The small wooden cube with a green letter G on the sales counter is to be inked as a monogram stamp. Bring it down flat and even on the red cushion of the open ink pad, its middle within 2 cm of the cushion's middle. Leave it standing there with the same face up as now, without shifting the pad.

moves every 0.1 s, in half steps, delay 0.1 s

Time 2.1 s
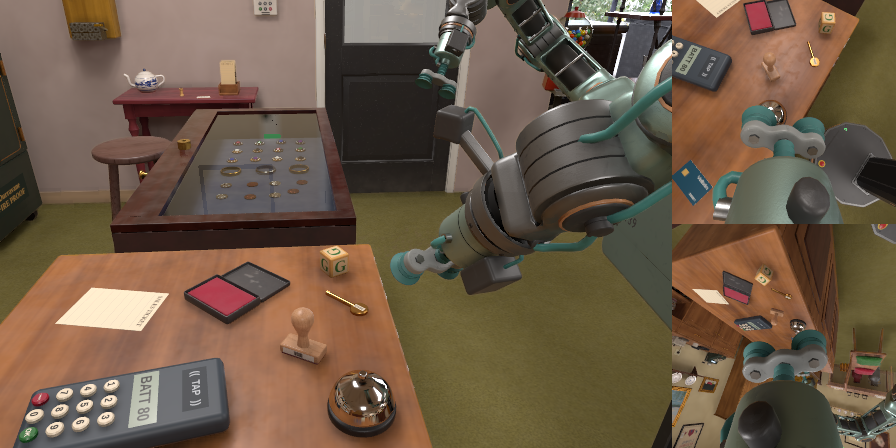C526 R545544480464575445592538491040e618530550 L522563353463574557590513542040e598514271

hold
R488510492503498503500
R466528477510496509500
R448544465517492515500
R437554459524490520500
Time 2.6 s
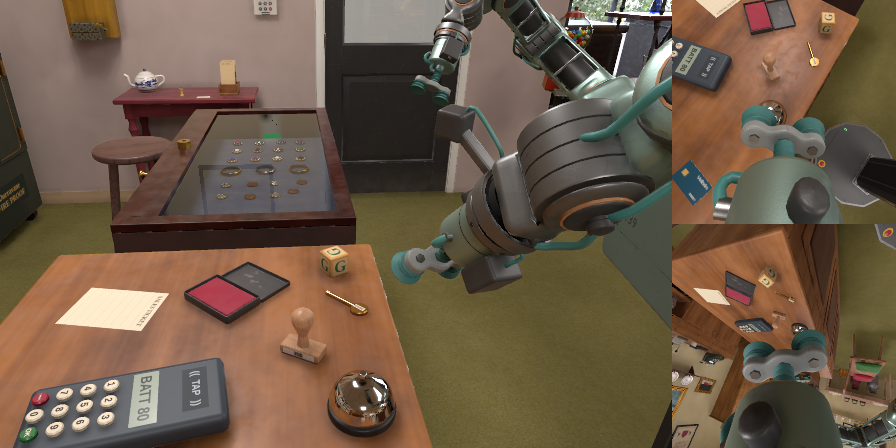C526 R540548478462576448591542495040e616528549 L522563353463574556590513542040e598514271

R435558458527490523500
R436560457527488523500
R437562459525488522500
R435568458523490523500
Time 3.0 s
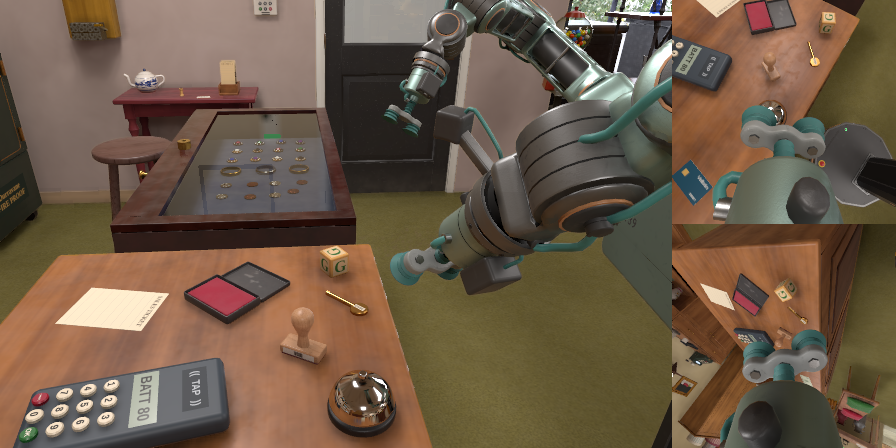C526 R526560469454579459583555512040e605522543 L522563353463574556590513542040e598514271

R435574458511494521500
R435578458498498520500
R443576463487498525500e455558502
R454568469480498530500
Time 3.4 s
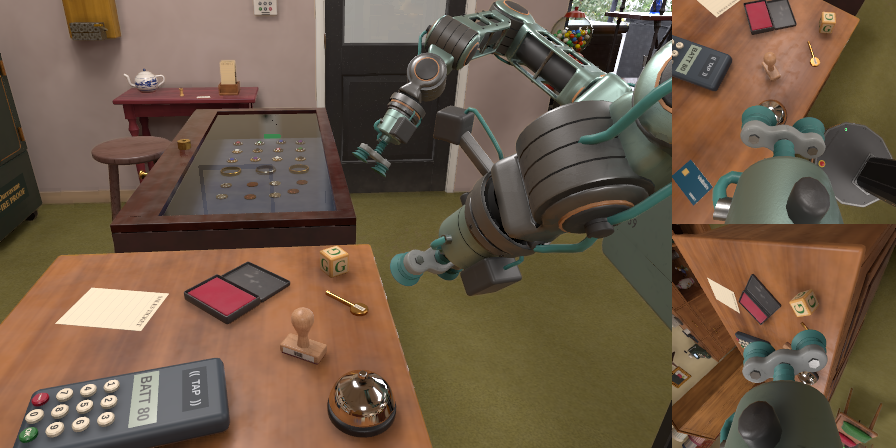C526 R512576460444573462573565518040e591522536 L522563353463574557590513542040e598514271

R465562478476500532500
R471554482475500534500
R477548486478502531500
R483536492482502525500
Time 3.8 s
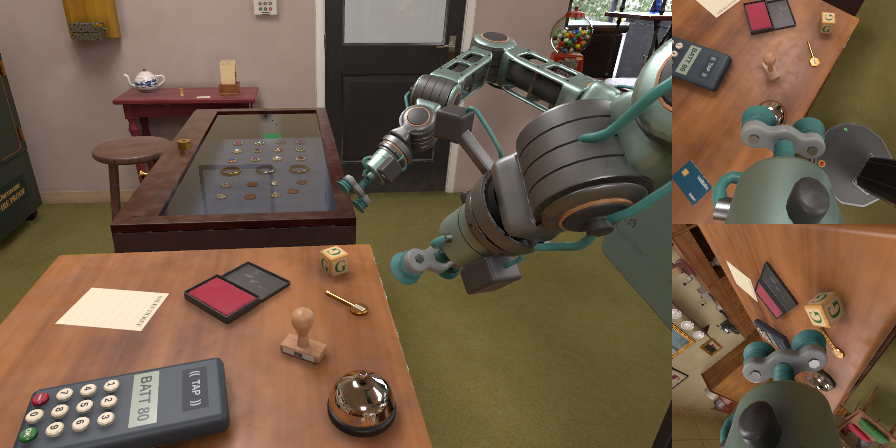C526 R505590455430552452556582507040e586538540 L522563353463574557590513542040e598514271

R491522495489500515500
R497510499
hold
hold
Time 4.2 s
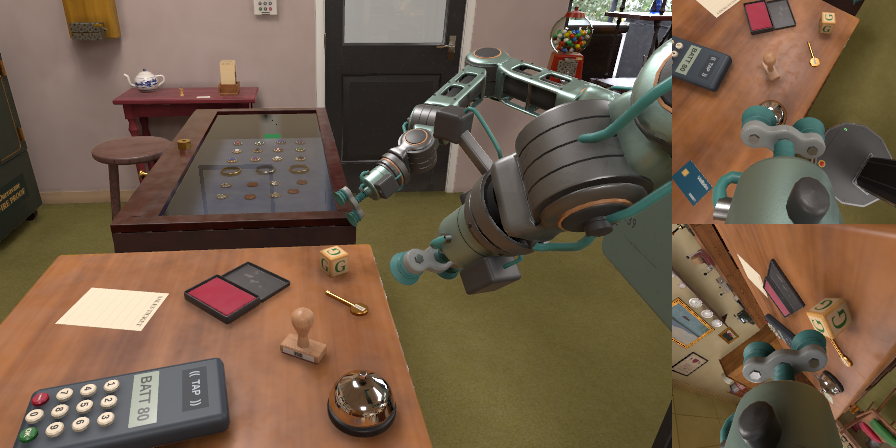C526 R503594454425543449549587502040e586546541 L522563353463574557590513542040e598514271

R500502500499500503500
R502512495493500509500
R504524490487500516500
R505532487483500522500
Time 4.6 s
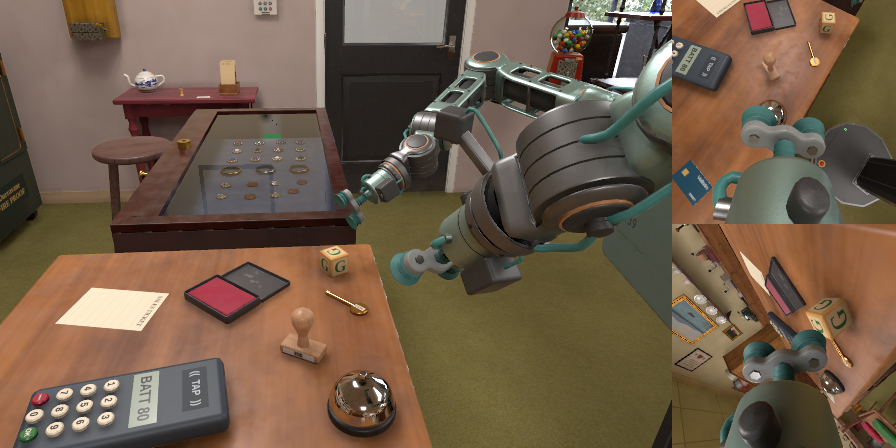C526 R503596453423538448545589499040e586548542 L522563353463574557590513542040e598514271

R507536486482500525460
R503536486481500527500
R500536485481502527500
R495534487484502524500
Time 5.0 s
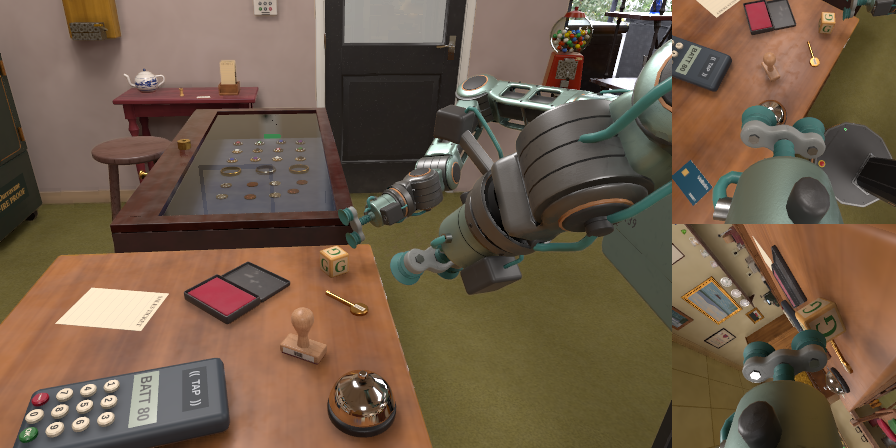C526 R504603450418517445528595488000e584562542 L522563353463574557590513542040e598514271

R490528487489500515500
R486516487495500509500
R485504485
R489500489
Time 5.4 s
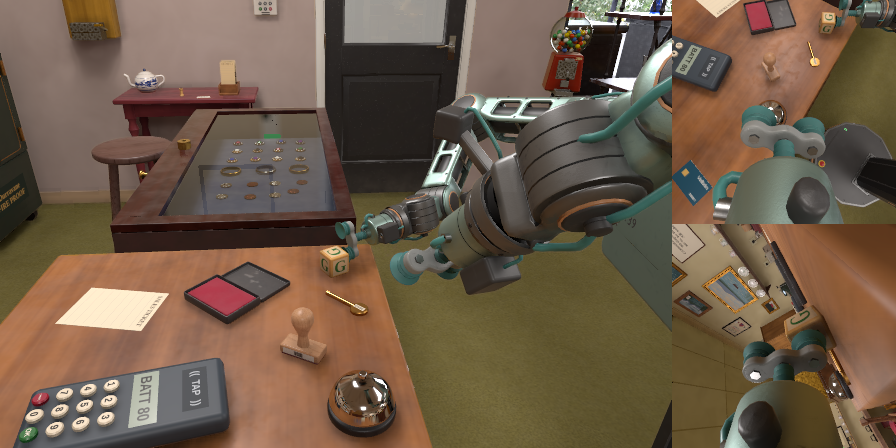C526 R502608448417506444519596482000e579572537 L522563353463574557590513542040e598514271

hold
hold
hold
R496486500
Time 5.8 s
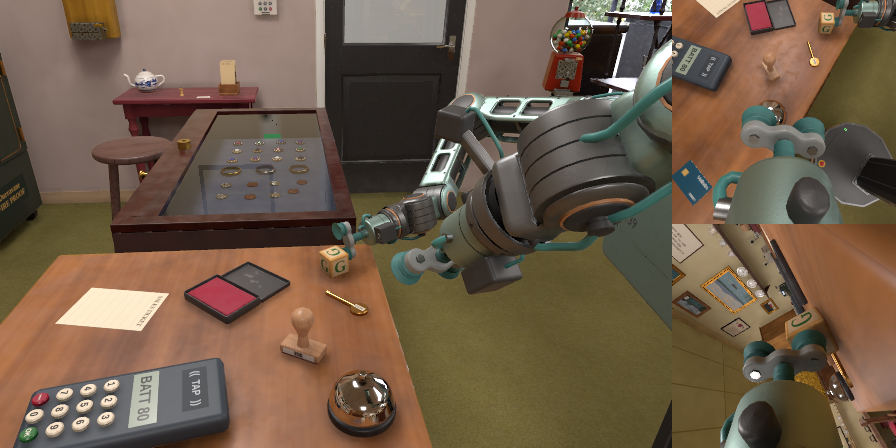C526 R501608446417507444520596482000e578571536 L522563353463574557590513542040e598514271

R490470496
R470452485495496504500
R450446473494490507500e475478482
R431454464494486507500e463484470
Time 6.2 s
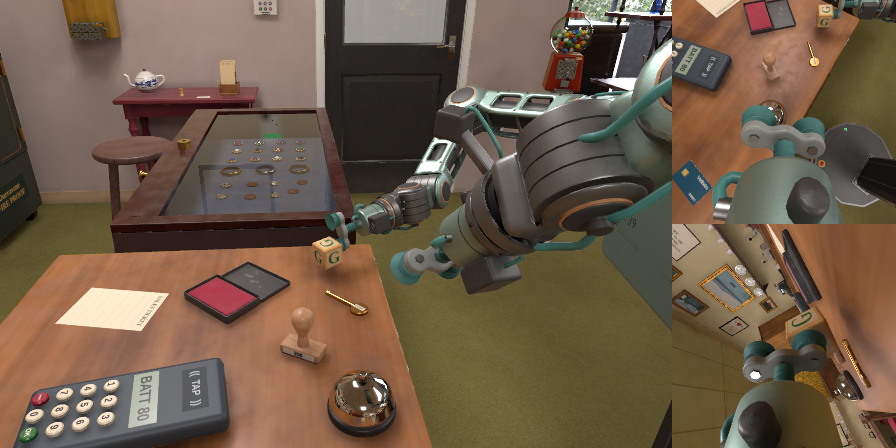C526 R497601444419507442521596483000e577567536 L522563353463574556590513542040e598514271

R418466461496484506500e451492456
R413480459496482506500
R412488457494482507500
R412496457494482507500
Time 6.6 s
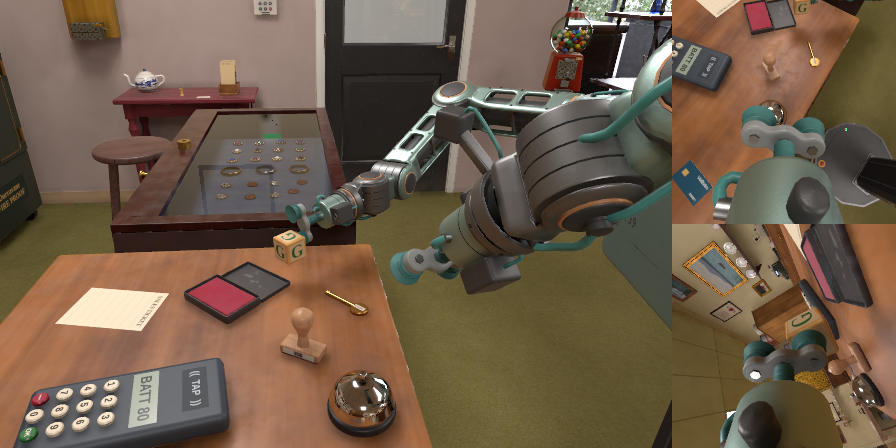C526 R479595436428505431522596484000e567563528 L522563353463574556590513542040e598514271

R415502458493482505500
R417510459493484505500
R423518463496488506500
R442522470496494506500
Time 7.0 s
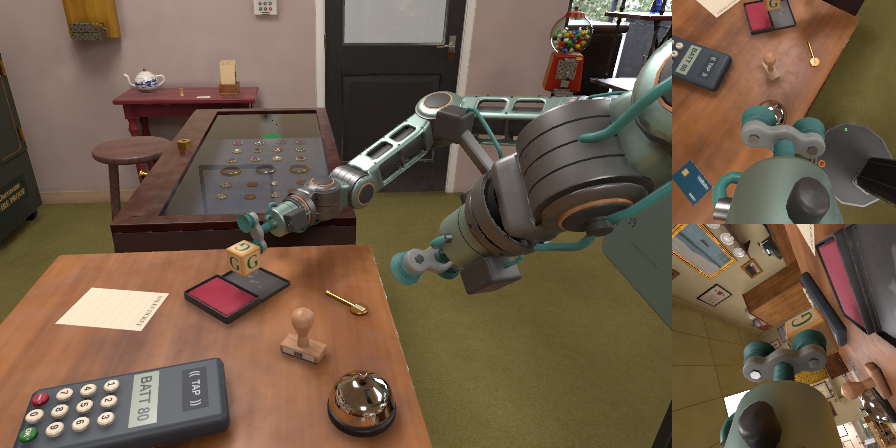C526 R461595427438503422523596486000e556566512 L522563353463574556590513542040e598514271

R462522481495498504500
R483514492
hold
R500500500493502505500
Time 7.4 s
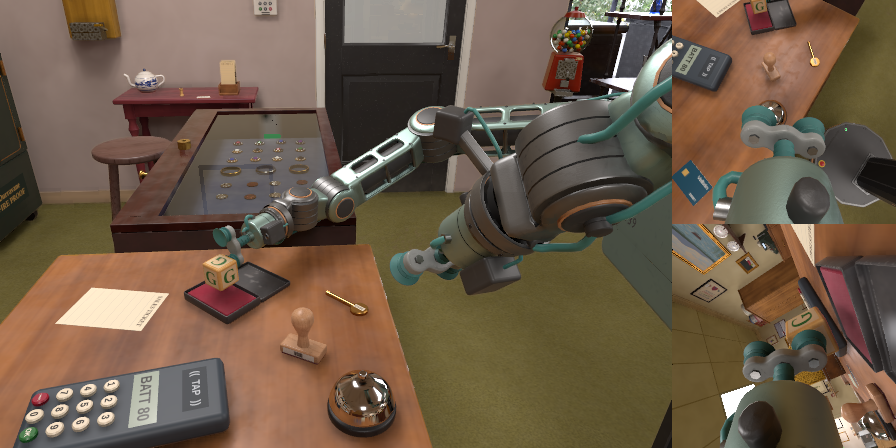C526 R454599424440503420523597487000e551571500 L522563353463574556590513542040e598514271

hold
R499500498493502505500
hold
hold
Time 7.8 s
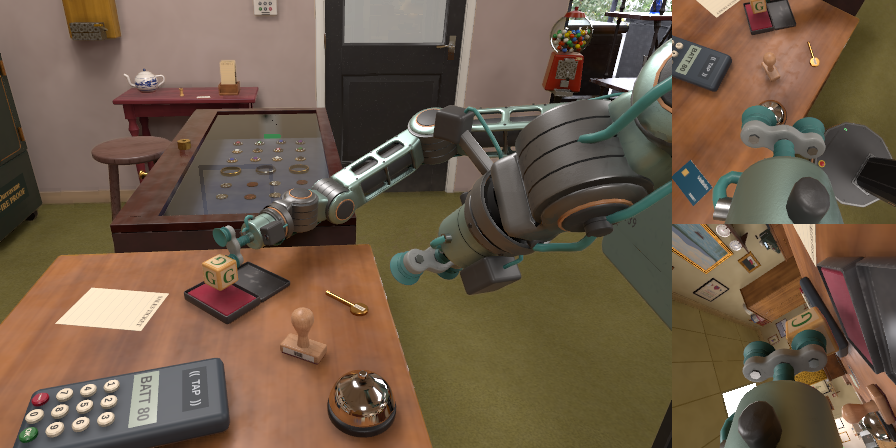C526 R454599424440502420522597486000e551572500 L522563353463574557590513542040e598514271

R502510499493502503500
R501520497
R499522498
R499518498493502505500
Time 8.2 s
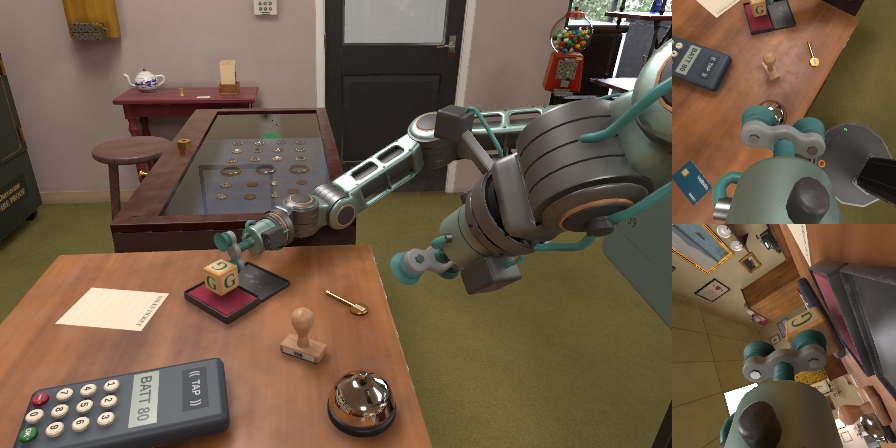C526 R454602424440501420522596485000e551574499 L522563353463574557590513542040e598514271

R502516499
R500510500
R500504500
hold
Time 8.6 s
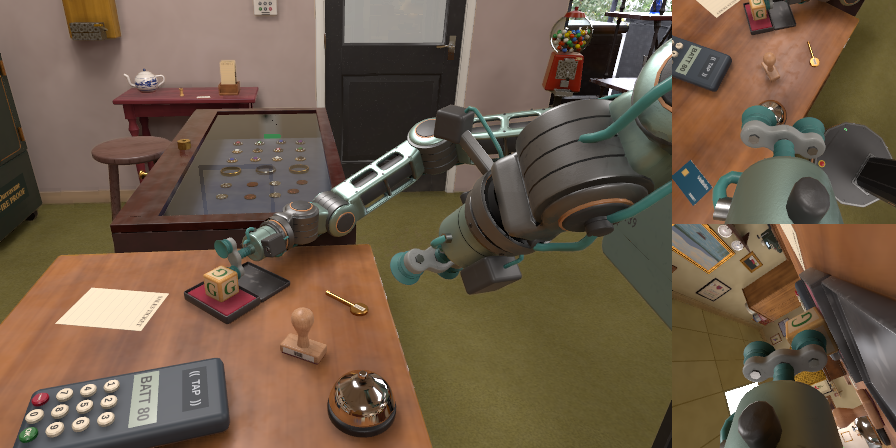C526 R454604423440500420521596484000e551577498 L522563353463574557590513542040e598514271

hold
R500504500499500498530
hold
hold
